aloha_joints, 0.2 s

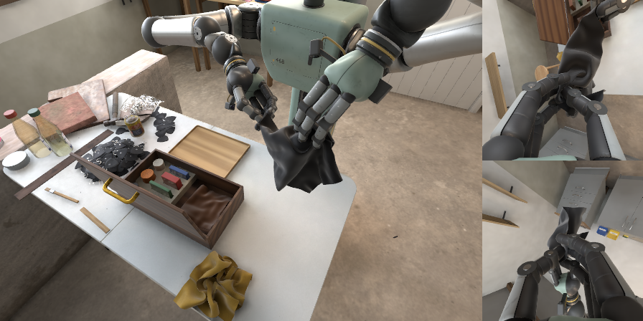R joints 93 32 -75 123 -35 -23 -8, 516 149 364, 46 85 -26, -83 31 -45, 0, tips 0 -5 144, 23 0 145, 0 11 149, -23 0 145. L joints 157 58 -119 107 -71 26 136, 554 280 419, 54 -27 -80, -81 8 -58, 0, tips 0 5 145, 23 2 145, 0 -11 148, -23 5 144. Torso joints 585. Base. Camera 885 418 729, -49 -46 -74, -64 77 -4
[2.734, 1.007, -2.085, 1.875, -1.243, 0.454, 2.366, 0.00, 0.000, 0.005, 0.145, 0.023, 0.002, 0.145, 0.000, -0.011, 0.148, -0.023, 0.005, 0.144, 1.631, 0.563, -1.304, 2.146, -0.611, -0.407, -0.141, 0.00, 0.000, -0.005, 0.144, 0.023, 0.000, 0.145, 0.000, 0.011, 0.149, -0.023, 0.000, 0.145, 0.585, 0.000, 0.000, 0.000]

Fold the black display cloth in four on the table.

[2.713, 1.097, -2.069, 1.947, -1.237, 0.423, 2.314, 0.00, 0.000, -0.006, 0.140, 0.023, 0.004, 0.144, 0.000, 0.000, 0.144, -0.023, 0.005, 0.144, 1.718, 0.538, -1.289, 2.101, -0.742, -0.269, -0.076, 0.00, 0.000, 0.004, 0.140, 0.023, -0.001, 0.145, 0.000, 0.000, 0.144, -0.023, 0.000, 0.144, 0.585, 0.000, 0.000, 0.000]
